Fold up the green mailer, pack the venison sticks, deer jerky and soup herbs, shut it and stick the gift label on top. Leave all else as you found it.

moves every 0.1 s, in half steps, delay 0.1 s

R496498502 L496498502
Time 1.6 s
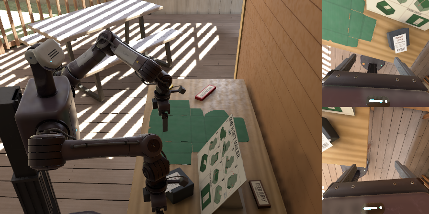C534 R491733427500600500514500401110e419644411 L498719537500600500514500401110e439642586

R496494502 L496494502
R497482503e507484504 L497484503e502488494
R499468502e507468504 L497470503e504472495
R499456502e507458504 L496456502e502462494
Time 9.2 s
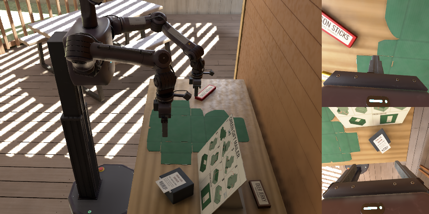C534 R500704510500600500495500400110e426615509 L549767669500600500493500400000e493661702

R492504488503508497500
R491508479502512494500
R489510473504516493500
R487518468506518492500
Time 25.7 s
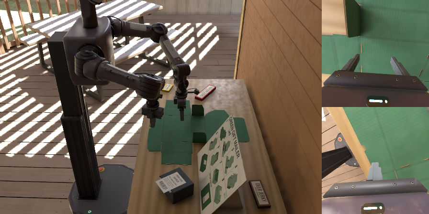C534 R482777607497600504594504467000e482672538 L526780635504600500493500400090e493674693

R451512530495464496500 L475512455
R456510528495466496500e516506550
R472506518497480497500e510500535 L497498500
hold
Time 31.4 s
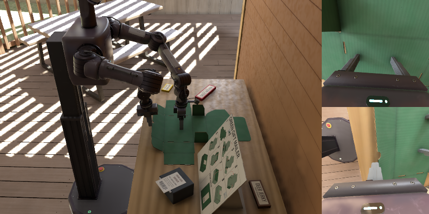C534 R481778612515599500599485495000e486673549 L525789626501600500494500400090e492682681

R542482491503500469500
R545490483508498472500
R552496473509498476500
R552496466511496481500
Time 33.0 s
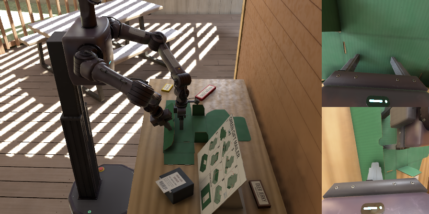C534 R507778602547587515588453495000e475673527 L525789626501600500494500400090e492682681

R427486509493504505500
R437500494493502505500e500512506
R457514458497500503500e480492470
R474522426503498503500e439488423
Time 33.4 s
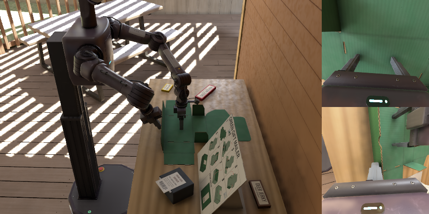C534 R493777601545589511590456496000e475676527 L525789626501600500494500400090e492682681

R482524409507498501500e406494400
R485532403506498500500e392502404
R496534408506498500500e393512428
R504532417e408510448
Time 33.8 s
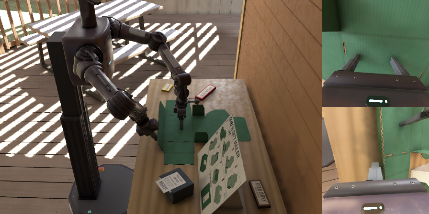C534 R489783582544589514590456495000e458675509 L525789626501600500494500400090e492682681

R504520449e448506475
hold
hold
R500500503
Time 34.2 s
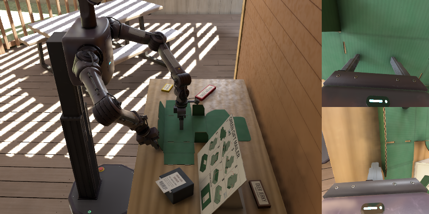C534 R490786573544589515590456495000e445676502 L525789626501600500494500400090e492682681

R502500501
R507498501500498503500
R516492500500500506500e499502502
R525490492505510507500e490504497
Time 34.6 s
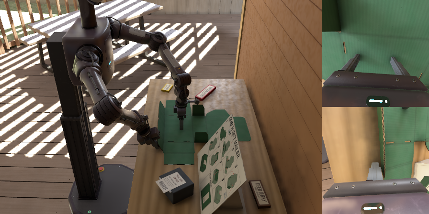C534 R491786573543589516590457496000e445676502 L525789626501600500494500400090e492682681

R529490488509522505500
R535486498512528505500
R540482515515528504500
R538482529515528504500
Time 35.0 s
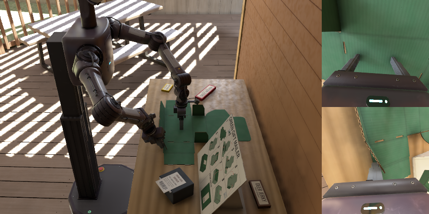C534 R498783572542590516590462477000e444676502 L525789626501600500494500400090e492682681

R534484537512528505500
R537482539512528505500
R540482536513528506500
R526490540513528506500
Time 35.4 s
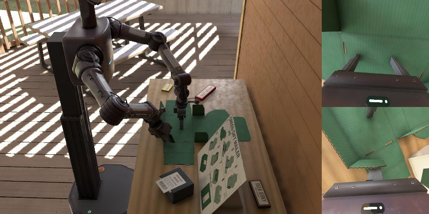C534 R506779579542589515584469455000e451678505 L525789626501600500494500400090e492682681

R506498549512528505500
R492504550513528503500e527520528
R486506551515528504500
R488504558513528506500
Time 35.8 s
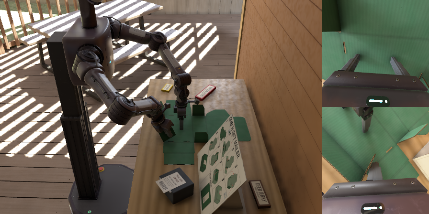C534 R507779589542589516573477435000e457682511 L525789626501600500494500400090e492682681

R491500563512528505500
R486504548512528505500
R474512528513528506500
R471514512515526504500
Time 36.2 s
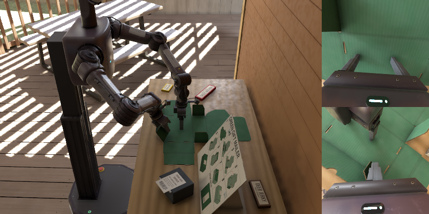C534 R505780600542590515557487419000e461689517 L525789626501600500494500400090e492682681

R475512505515526504500
R484508500513528506500
R497502497512528505500e494506498
R519492490512528505500
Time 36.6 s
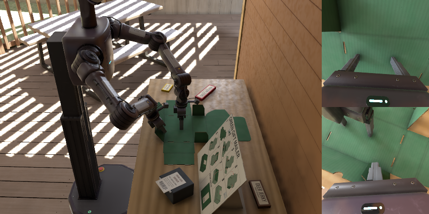C534 R500782600542589516539498408000e457693517 L525789626501600500494500400090e492682681

R539482478512528505500
R546480461513528506500
R539482444513528506500
R517490423512528505500
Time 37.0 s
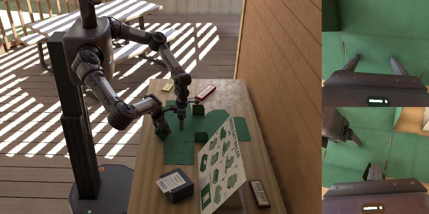C534 R508779594542590516518509402000e455691514 L525789626501600500494500400090e492682681

R493494415512526505500e449464452
R472462443509516502500
R467426480503504500540
R486426501496500505500
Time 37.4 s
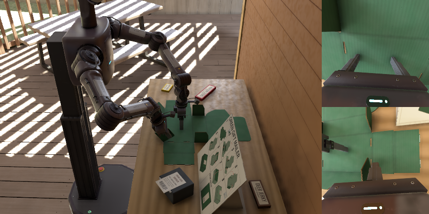C534 R505772579542589516503516401000e445684505 L525789626501600500494500400090e492682681

R518446507493502512500
R558474509490502518500
R588494511486504522500e604504569
R598500514485504527500
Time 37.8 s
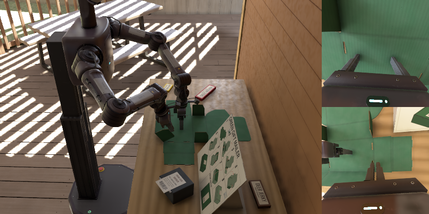C534 R512763580533594511500511401012e451681507 L525789626501600500494500400090e492682681

R598502514485504527500
R596508513489504522500
R593514510492502519500
R590524505494500513500
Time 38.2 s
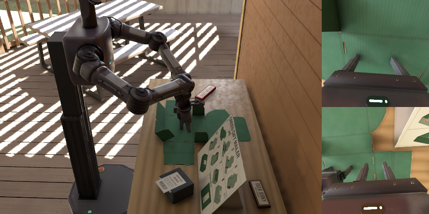C534 R534765583515599501496502400040e473681527 L525789626500600500494500400090e492682681

R586532504498500509500e551486601
R574536502
R562536500499500502500
R540546499
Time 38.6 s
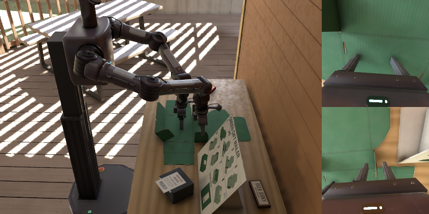C534 R551772584508600500496500400040e484680548 L525789626501600500494500400090e492682681

R518554500500500500500
R503550497
R498526496
hold
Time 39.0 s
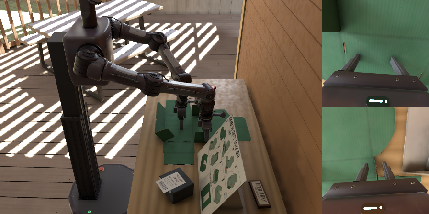C534 R555782584507600500496500400040e485684564 L525789626501600500494500400090e492682681

R498500499
hold
hold
R496500499500500500497
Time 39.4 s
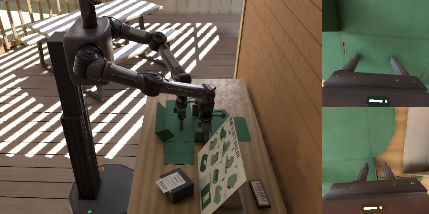C534 R556782584507600500496500400040e485684564 L525789626501600500494500400090e492682681

hold
hold
R497498500500500500497
hold
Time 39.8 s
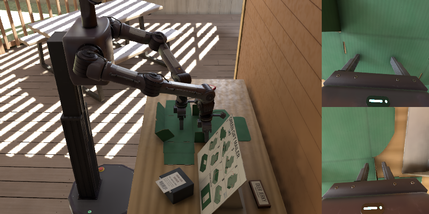C534 R556782584507600500496500400034e485684564 L525789626501600500494500400090e492682681

R497498500500500500497
hold
R497498500500500500497
hold
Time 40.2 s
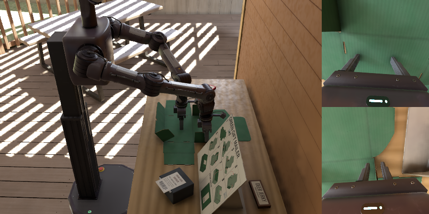C534 R556782584507600500496500400028e485684565 L525789626501600500494500400090e492682681

R496498499500500500497
hold
R497500500500500500497
hold
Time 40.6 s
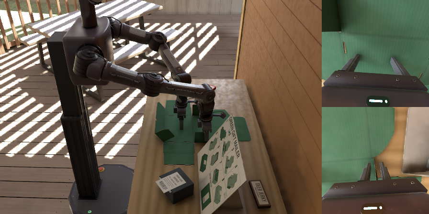C534 R556782584507600500496500400022e485684564 L525789626501600500494500400090e492682681

R496500502500500500497
hold
R496498499498500499497
hold
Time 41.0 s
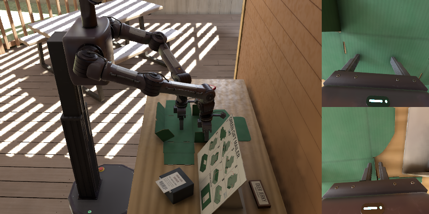C534 R556782584507600500496500400016e485684565 L525789626501600500494500400090e492682681

R496498499500500500497
hold
R497498500500500500497
hold
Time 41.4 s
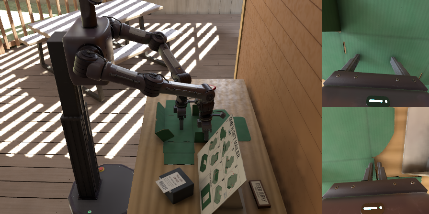C534 R556782584508600499496500400010e485684564 L525789626501600500494500400090e492682681

R497500500500500500497
hold
R497500497500500500497
hold
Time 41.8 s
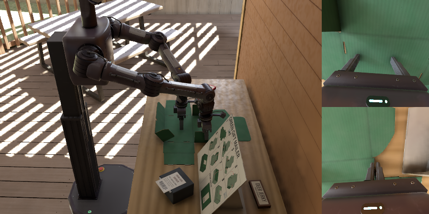C534 R556782584508600500496500400003e485684564 L525789626501600500494500400090e492682681

hold
R493498496
R485492496498502496500
R478482495498502490507
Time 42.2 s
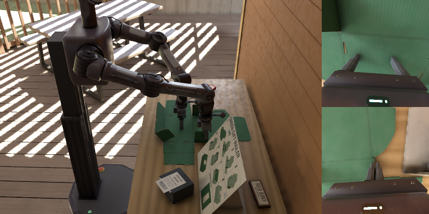C534 R556782584509600500496500400002e485684563 L525789626500600500494500400090e492682681

R470474496499500489500
R466470500499498492500
R462468505500498494500
R461470509501496493500
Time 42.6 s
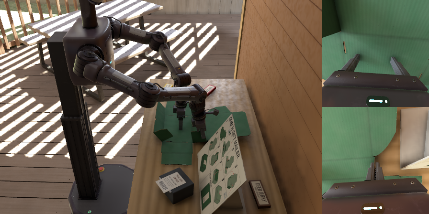C534 R551778583521598498494500400003e481685544 L524789626500600500492500400090e492682682

R462478508499496489507
R460484508499498489500
R458490509499498489500
R455496510499498489500
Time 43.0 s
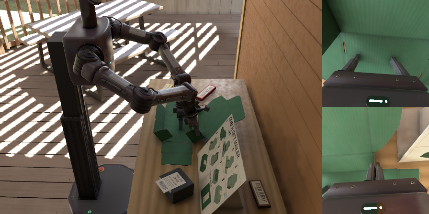C534 R544774584531595498494499400003e476684533 L524789626500600500492500400090e492682681

R455502510501496490500
R455508510501496490500
R454514508501496490500
R455520510499496489500e481506479
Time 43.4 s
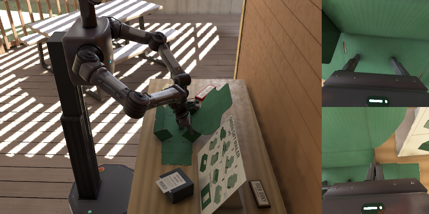C534 R536773584542591497494500400003e470685525 L524789626500600500492500400090e492682681

R458522509499498492500
R467524509500498494500
R472524508500496494500
R479520506500496497500
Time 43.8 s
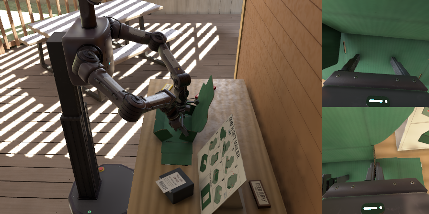C534 R530776585550586497494500400003e466686521 L524789626500600500492500400090e492682681

R488514505
hold
hold
hold
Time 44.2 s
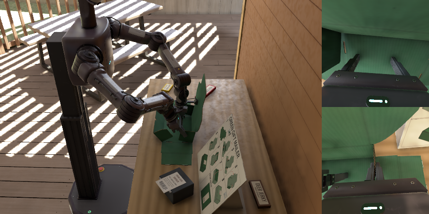C534 R528777585552585497494500400003e465687520 L524789626500600500492500400090e492682681

R486520504500502497500
R476530501500504494500 L495514509500494500460
R479528500500502497500 L483478504500496500460
L470436498500498500460
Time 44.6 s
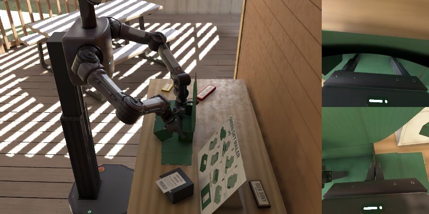C534 R525780585555583496493500400003e464688520 L523789626500600500493500400090e492682681

L465410489494502498500e508456543
L459422489488504495460e505458546
L456450487481504492460e495478561
L455474485471506488460
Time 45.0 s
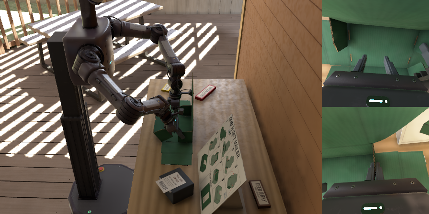C534 R525780585555583496492500400003e463688519 L516773624503600494491494401050e493674691

L452486486466506487460
L449488486466506487460
L449488483465506486500
L449488483465506486500
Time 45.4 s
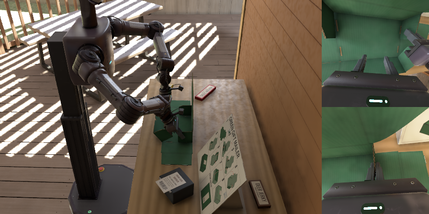C534 R525780585555583496492500400003e463688519 L505770620512594470485471405043e488676708

L449488486465506486465e455518569
L449488486465506486500e454516564
L446488481468506486500
L441492477473506488500
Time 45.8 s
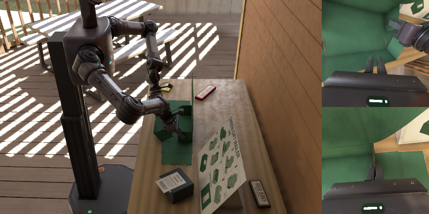C534 R525780585555583496492500400003e463688519 L494767617520582446477450416002e479680724

R497506497 L430506468482504493500
L428522461491500498500
L463550461496500499500e507544461
L506568468e513538453
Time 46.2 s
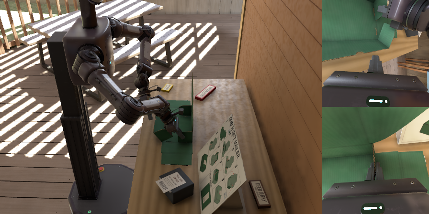C534 R525780585555583496492500400003e463688519 L480770609522574437473442423000e473688726

L535540480e514516468
L546502492
L544486498
R494506500500500500500 L537488500
